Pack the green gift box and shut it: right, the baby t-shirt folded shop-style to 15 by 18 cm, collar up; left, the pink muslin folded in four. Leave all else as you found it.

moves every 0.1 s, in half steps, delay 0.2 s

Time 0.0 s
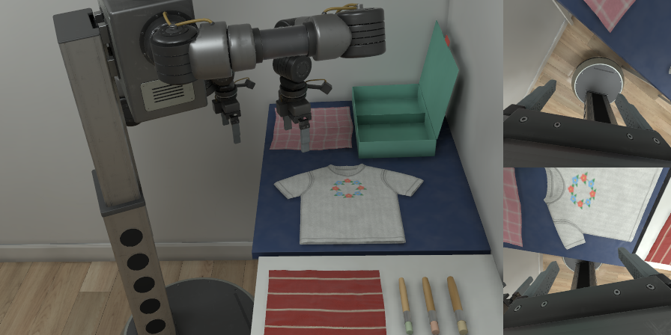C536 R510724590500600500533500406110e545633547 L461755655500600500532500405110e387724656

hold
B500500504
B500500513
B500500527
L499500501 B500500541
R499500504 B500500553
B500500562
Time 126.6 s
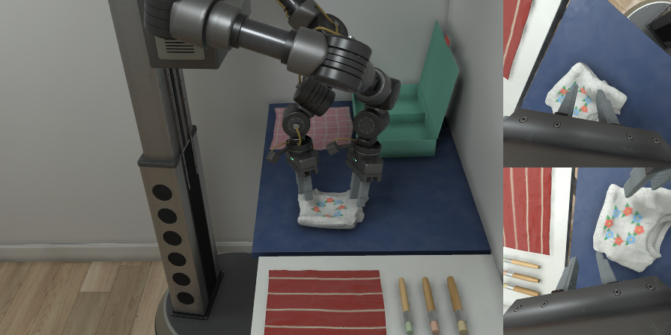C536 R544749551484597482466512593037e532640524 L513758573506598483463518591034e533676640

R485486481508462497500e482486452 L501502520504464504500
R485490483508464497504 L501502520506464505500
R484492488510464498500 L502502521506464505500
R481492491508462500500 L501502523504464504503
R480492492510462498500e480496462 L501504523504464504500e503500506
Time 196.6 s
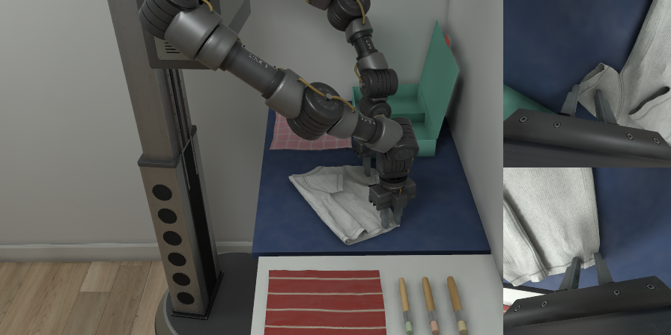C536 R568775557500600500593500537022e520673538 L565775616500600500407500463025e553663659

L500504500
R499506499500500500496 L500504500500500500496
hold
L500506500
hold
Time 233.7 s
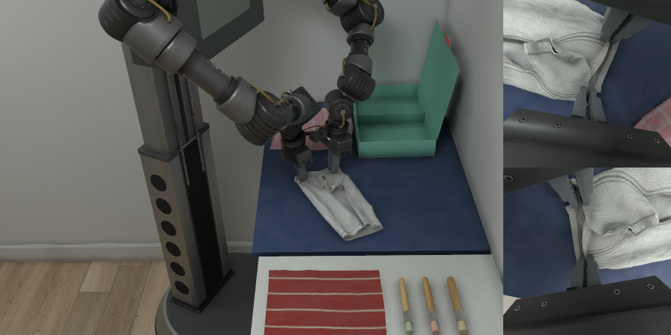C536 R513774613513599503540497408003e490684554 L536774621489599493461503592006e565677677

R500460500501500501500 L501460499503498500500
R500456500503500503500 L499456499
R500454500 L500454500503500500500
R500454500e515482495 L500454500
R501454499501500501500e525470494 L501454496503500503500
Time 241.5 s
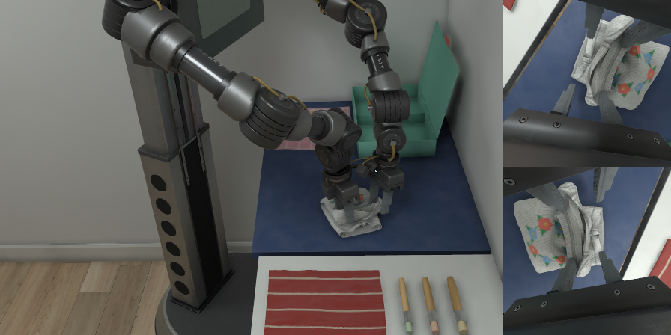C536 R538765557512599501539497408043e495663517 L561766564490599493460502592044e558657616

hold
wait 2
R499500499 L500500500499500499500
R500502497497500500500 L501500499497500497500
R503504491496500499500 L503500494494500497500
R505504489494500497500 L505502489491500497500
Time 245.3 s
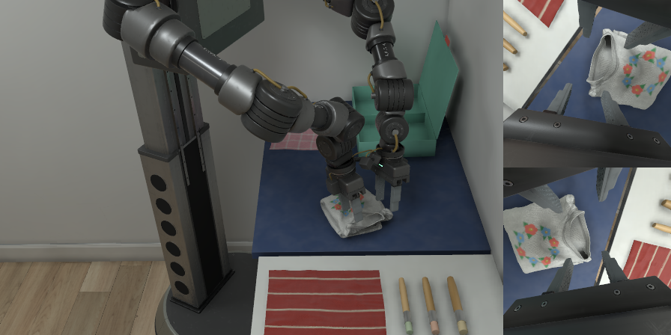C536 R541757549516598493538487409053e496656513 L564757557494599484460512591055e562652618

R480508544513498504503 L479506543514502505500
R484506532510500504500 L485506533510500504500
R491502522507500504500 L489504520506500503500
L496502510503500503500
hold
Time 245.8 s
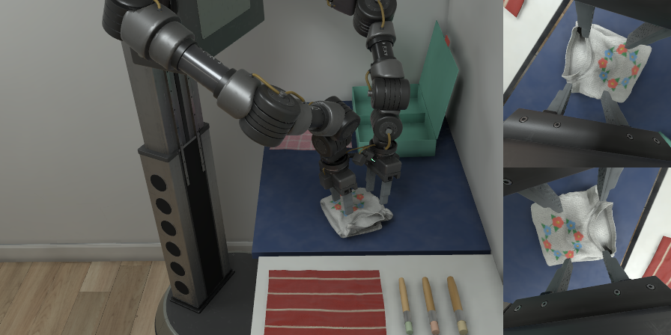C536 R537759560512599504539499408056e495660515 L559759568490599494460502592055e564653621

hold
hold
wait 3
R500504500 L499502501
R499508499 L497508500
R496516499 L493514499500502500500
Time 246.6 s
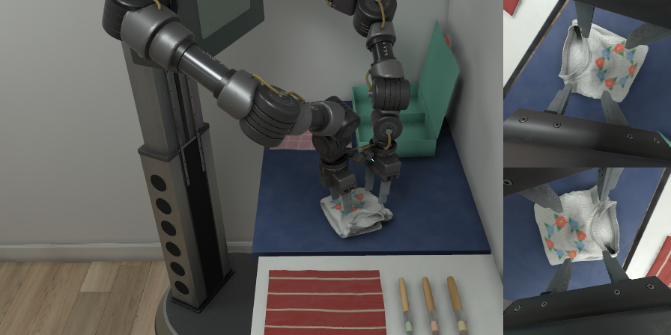C536 R536759561511599505539500408056e495660515 L559759568489599495460500592055e564653621

R496520499501502499500 L490520496
R496526499 L487526496500502500500
R496528496500502497500 L487528496500502500500
R496528496499502499500 L484530496
R494528497500502500497 L487528496499502501500
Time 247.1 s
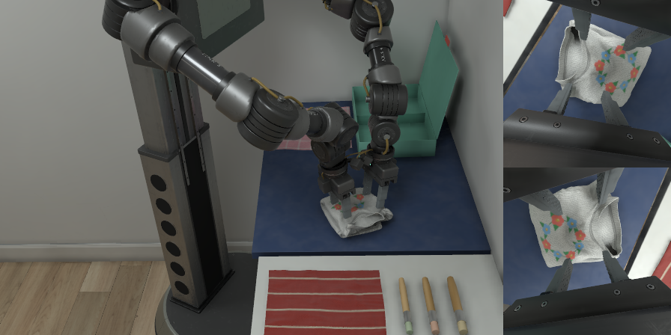C536 R536763560512599505539500408056e494663516 L557763568489599495461500592055e562656620

R497526497501502499500 L487526496500502503497
R497524497 L489524498
R497518497499502499500 L491518497500502500500
R499512499e503502506 L493512499500502500496
L497504500500500500490
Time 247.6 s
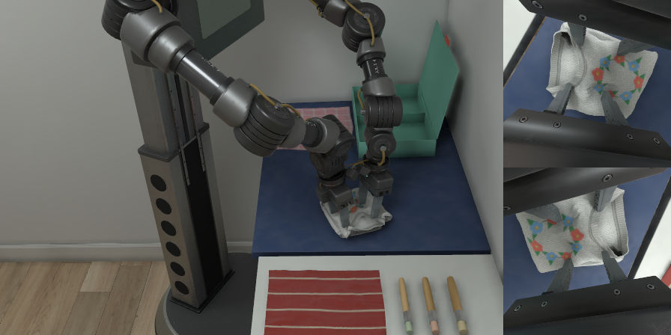C536 R535771559513599505537500407053e491668517 L554770567487599495463500593055e556662616

R501500501
hold
L500500500500500500509
hold
hold
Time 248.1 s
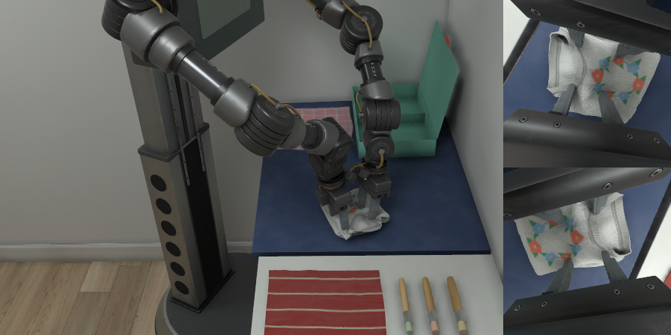C536 R535772560513599504537499407053e492667518 L553771567487599495463500593045e555662616

hold
hold
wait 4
R500502500 L500502500
R500504500 L500506500
R500506500 L497508500
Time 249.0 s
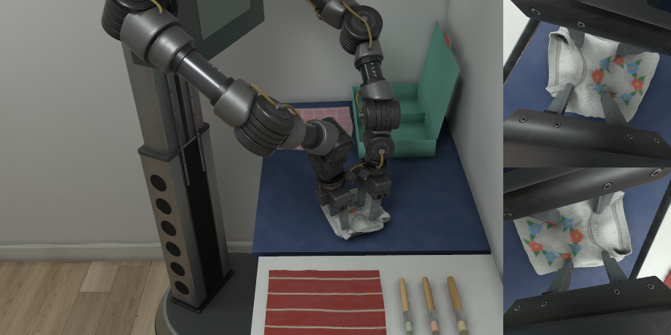C536 R535772559513599504537499407053e492667518 L553771567487599495463500593054e555662616

R500508500 L497508500
R501508501 L500508500
R501506501 L500508500
R500506500
R500506500 L499506501
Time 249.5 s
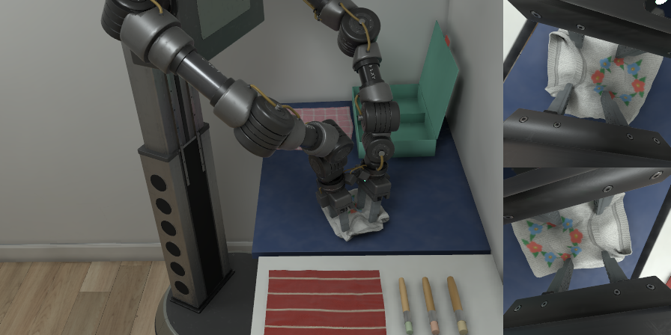C536 R535773560513599504537499407053e492668519 L553773567487599495463500593054e554663615

hold
L499508501
R500506500
R500506500501500501497 L497508500500500500496
R500506500501500501505
R500506500500500500509 L499506501500500500495
R500508500 L500506500
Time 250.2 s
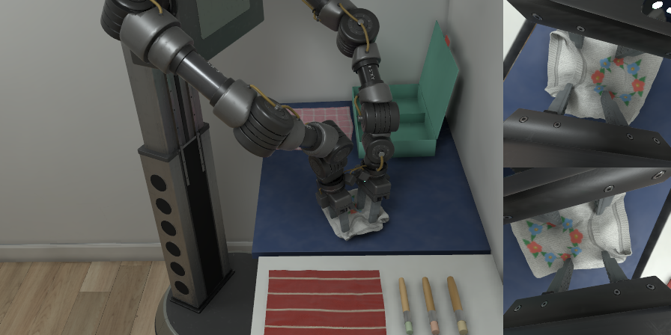C536 R535774560513599505537500407049e492669519 L553773567488599495463500593052e553663615

R500508500500500500497 L500508500499500501497
R500506500 L499508499
R500506500501500501496
hold
R501508499501500501497 L499508499499500499493
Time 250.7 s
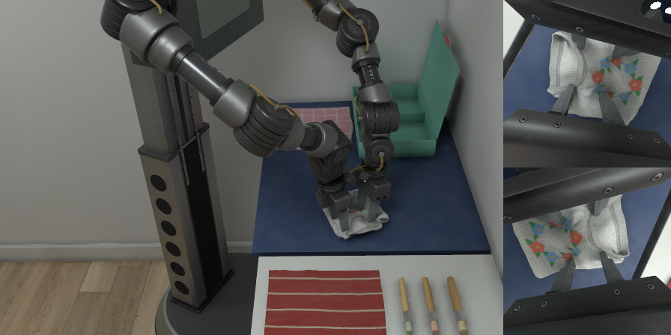C536 R535774560514599504537499407046e492669519 L553773567487599495464500593047e553664615

R500508500500500500495
hold
hold
R500508500501500501497
R500508500501500501496 L501508499500500500497
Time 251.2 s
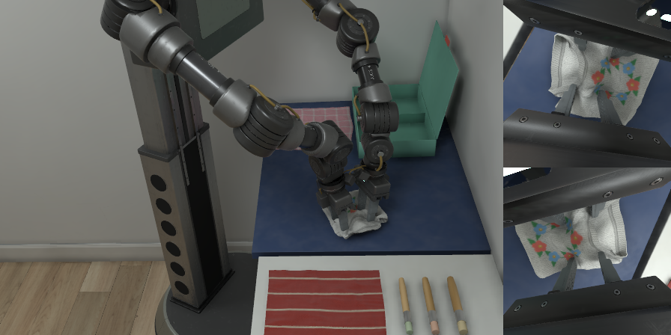C536 R535774560514599504537499407041e492669519 L553773567488599495464500593040e553664615

hold
hold
R499508499501500501497 L500508500499500501496
R499508499501500501495
hold
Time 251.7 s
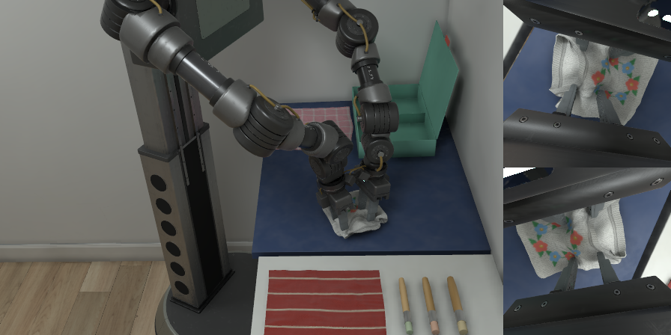C536 R535774560514599505537499407037e492669519 L553773567488599496464500593038e553664615

hold
R499508501500500500497 L500508497499500499493
R500508500500500500496
R500508500501500501493 L500508500
L500508500500500500496
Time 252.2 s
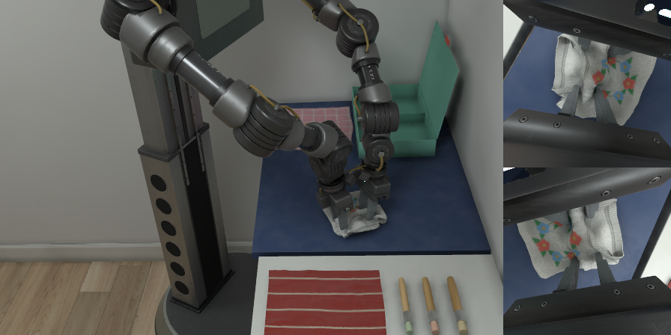C536 R535774560514599505537499407031e491669519 L553773567487599495464500593029e553664615

hold
hold
R497510500500500503497 L501508499499500501497
R497508500500500503496 L501508499499500501495
hold
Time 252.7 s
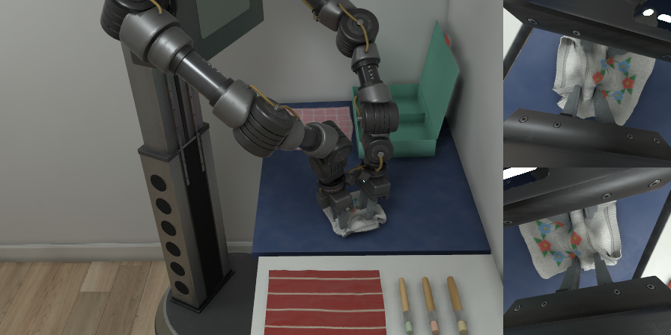C536 R535774560514599505537500407025e491669519 L553773567488599496464500593026e553664615

R500510500500500500500
R499510499500500500496 L500510500500500500496
R499508499501500501494 L500508500500500500495
R499508499501500501491 L500508500500500500492
hold
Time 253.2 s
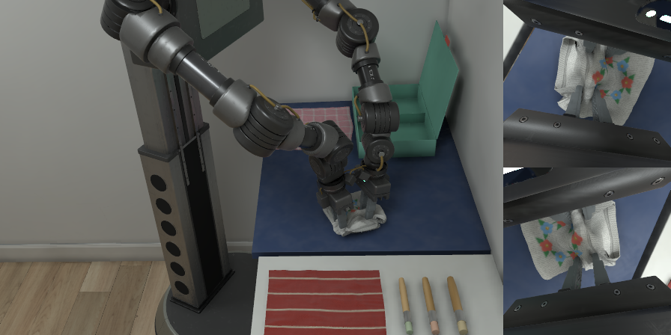C536 R535774560514599504537499407020e492669519 L553773567487599495464500593019e553664615

R499510499500500500497 L500508500500500500497
hold
R499508499500500503494 L500510500500500500494
hold
R499510499500502503495 L500508500500500500495
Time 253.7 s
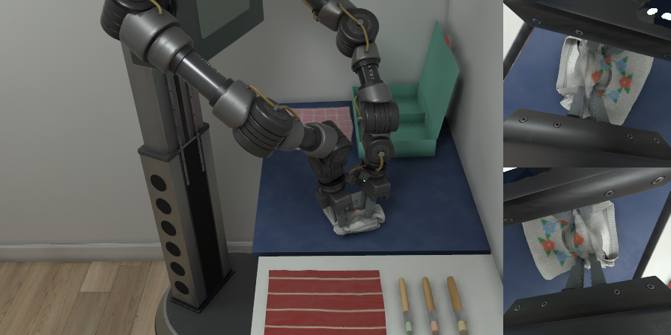C536 R535774560514599505537499407013e491669519 L553773567487599495464500593013e553664615

R499510499500500500495 L500508500500500500495
R499508499500500500500
hold
hold
hold
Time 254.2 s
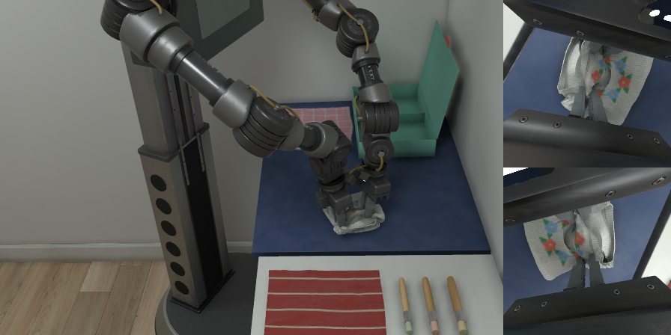C536 R535774560514599505537499407009e491669519 L553773567487599495464500593009e553664615

hold
hold
hold
R499510499
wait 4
R497504497502500504500 L500504500
R497498497 L501500501500498500500
R500488497 L501490501
R503476497 L503478500
R506466497 L506466500
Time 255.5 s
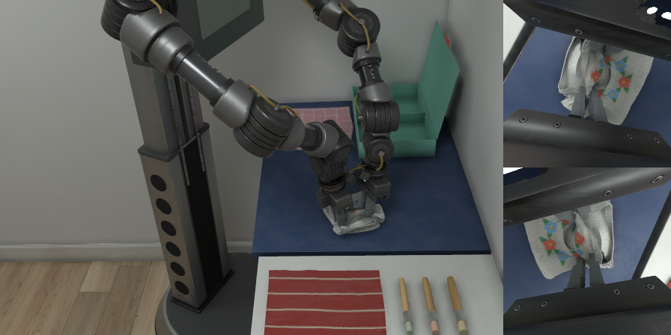C536 R535773560512599505537500407009e492668518 L553772567487599495463500593009e555663616

R506462497500498500500 L506460500499498501500
R507460498 L506460500
R508460497500496500500 L508460497500498500500
R511460494 L510460495500496500500
R513460493500494500500 L511460497500494500500
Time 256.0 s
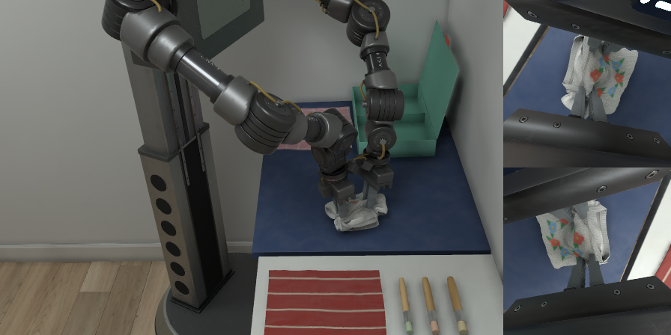C536 R536764559513599506537500407009e493664515 L554764566487599494462500593009e560658619

R517460488499492501500e515464492 L513460495500492500500
R518460490501490501500 L515460495500492500500
R519464488500490500500 L515464495500490500500
R517470488500490500500 L513470495501490501500
R514478491500492500500 L510478495501492501500
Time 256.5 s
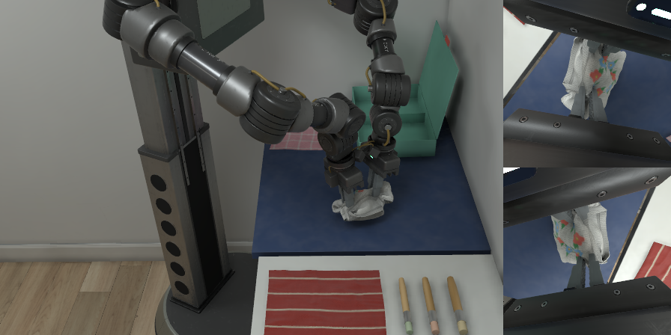C536 R540754557512599506543501410009e495656512 L557754565488599493457501590009e565651621

R508486494 L507486496500496500500
R503494497500498500500
hold
R500500500
hold
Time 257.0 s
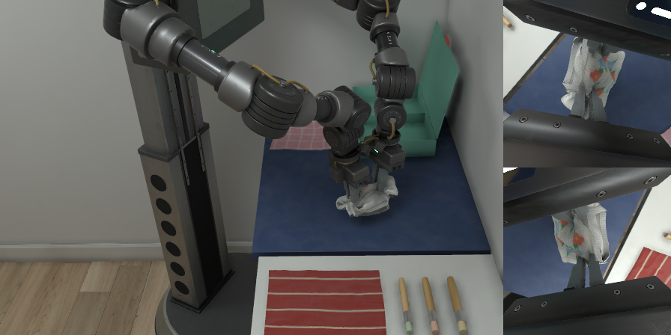C536 R543750555512599507547501412009e497653511 L560749564488599493453500588009e567648621

L500500500500498500500
hold
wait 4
R503496497500496500500 L501496499500496500500
R508492494499490499500 L504492496500492500500
R517484488499488499500 L513486493500490500500
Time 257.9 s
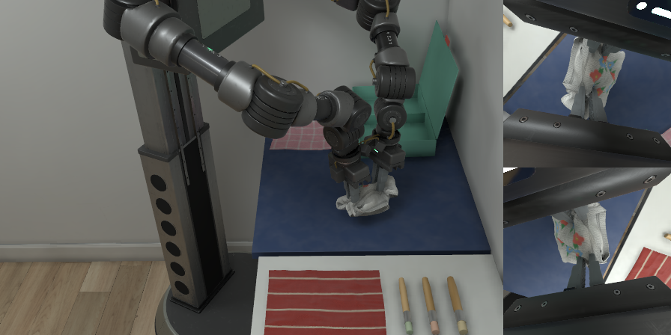C536 R543749555511599507548501412008e497652511 L560749564488599493451500587009e567648621

R524480484500488500500 L519480488500488500500
R528474479500486500500 L524474484500486500500
R530472476500486500500 L524472484500486500500
R532470475500486500500 L525472485500486500500
R533470476500486500500 L526472484500484500500
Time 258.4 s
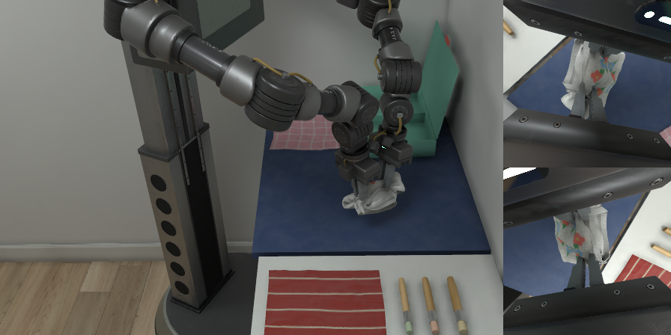C536 R549744550511599508558500418008e499647511 L564744561489599492442500582009e567646620

R529474481500486500500 L524472484500486500500
R526476481500486500500 L521476487500488500500
R518484487500490500500 L514484491500490500500
R512488490500494500500 L511488494
hold
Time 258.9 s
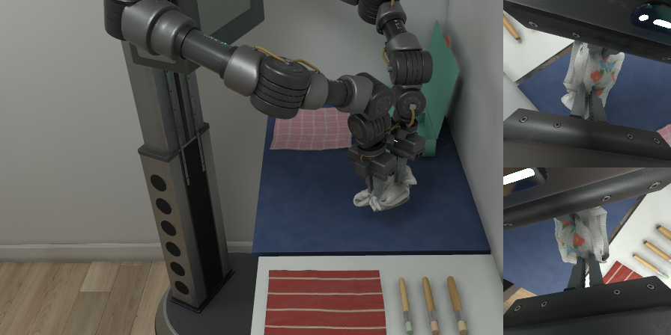C536 R556738545510599509566500425008e501642511 L570738558489599491434500575009e567642618

L501498499500498500500
hold
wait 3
B500500501
B500500507
B500500517
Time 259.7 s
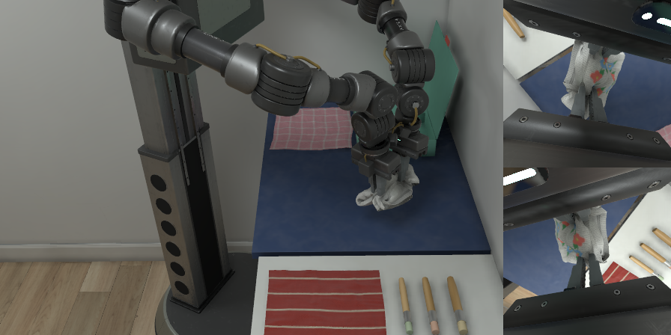C536 R557737544510599509567500426008e502641512 L571737557490599490432500574009e567642618

B500500529
R503498506 L503498506 B500500541
B500500551
B500500559
R500500503 L500500503 B500500566
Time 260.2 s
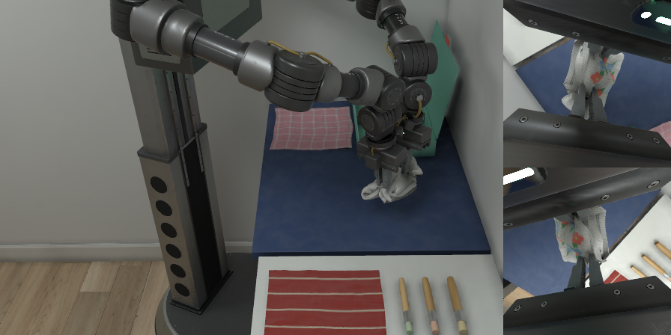C536 R564737556509599510574500433008e515641520 L577737570491599490425500567009e567642633

B500500572
R499500501500498500500 L499500501 B500500576
B500500579
B500500580
B500500578
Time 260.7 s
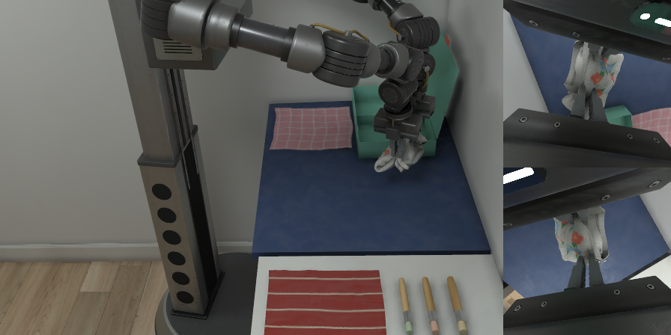C536 R577737586506599512588500453008e536641538 L586737602493599488412500548008e562642659

B500500573
R499498499501500499500 B500500569
B500500563
B500500556
B500500546
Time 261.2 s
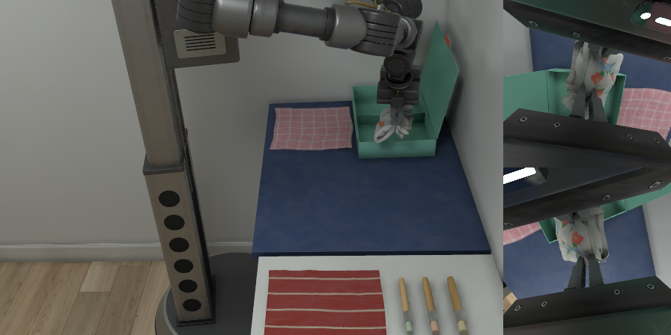C536 R582737629502599514598500482008e559641572 L586737647497599486402500518008e545642696

R500500497 B500500535
L500500497 B500500524
B500500512
R500500494 L501498493
R501500496
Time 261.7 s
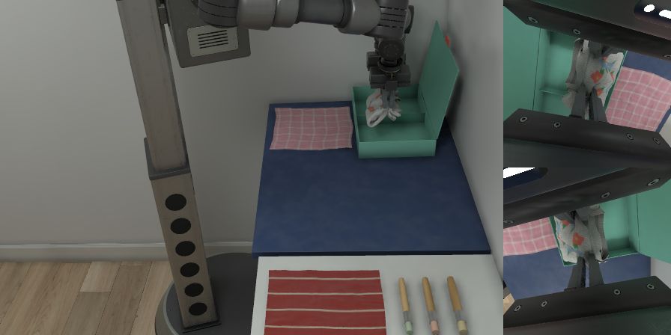C536 R580737647501599514600500495008e564641585 L581737666499599485400500505008e536642707

hold
hold
hold
R499500501
R500510500e500510500 L500510500e500510500
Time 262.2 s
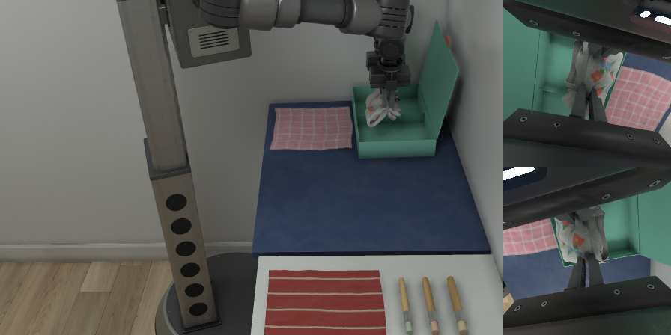C536 R581737647500599514600500496008e565641585 L581737666499599486400500504008e536642706

R500526497e500526500 L499526499e500526500
R500542497e500542500 L499542499e500542497
R501552501e499548501 L501552499e498548496
R501552501e499550501 L501552501e500550497
R500548500e499548501 L500548500e499548499
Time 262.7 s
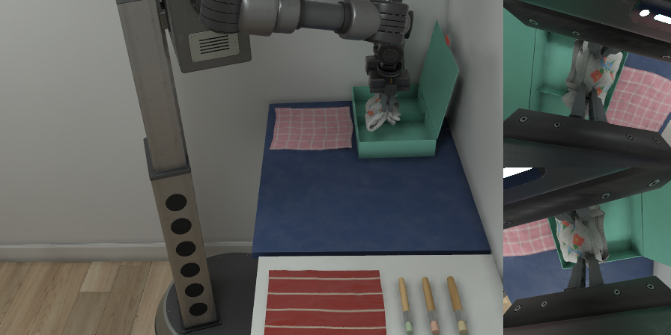C536 R580743647500599514600500496008e564649586 L581743666499599486400500504008e536649706

R500540500e500540500 L500540500e500542500
R497540500e500540500 L499540499e500542500
R500538500e501540499 L499538499e501540501
R500530500e503536497 L499532499e502536507
hold
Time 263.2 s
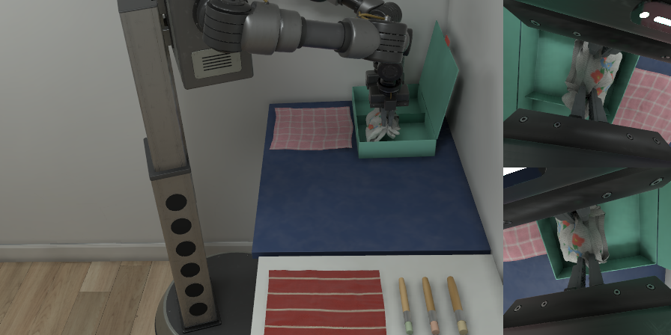C536 R580756647500599514600500496008e564660586 L581755666499599486400500505008e536661706

hold
hold
hold
hold
R500502500 L501502501
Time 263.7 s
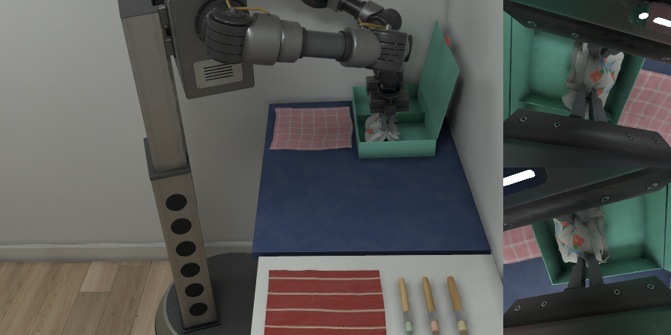C536 R581758647501599514600500496008e565662585 L581758666499599486400500504008e536663706

hold
hold
hold
R501500499 L503500500
R506502497500500497500 L506502500501500499500
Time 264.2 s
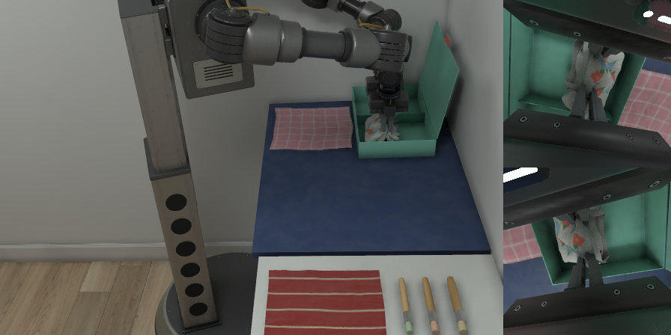C536 R580758647500599514600500496008e565662585 L581758666499599486400500504008e536663706

R513504495498502496500 L513504498501500496500
R518506495500502494500 L520506497500500494500
R523508496500502494500 L523508496498500493500
R524510495500500494500 L523510496501500493500
R523512496500500494500 L523512496501500493500
